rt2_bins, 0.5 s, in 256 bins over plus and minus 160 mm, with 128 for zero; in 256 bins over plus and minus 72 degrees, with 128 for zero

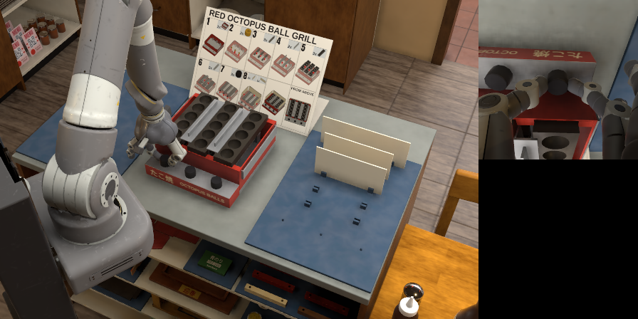R 362 294 918, 11 7 -99, -47 88 1, 24, tips 0 -25 175, 30 94 177, 0 22 177, -30 94 176. Base. Camera -112 -831 2146, 38 58 -72, 84 -55 -1

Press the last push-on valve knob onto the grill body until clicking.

0 128 128 118 128 128 128 241 128 130 127 128 128 128 128 127 127 128 128 128 128 128 128
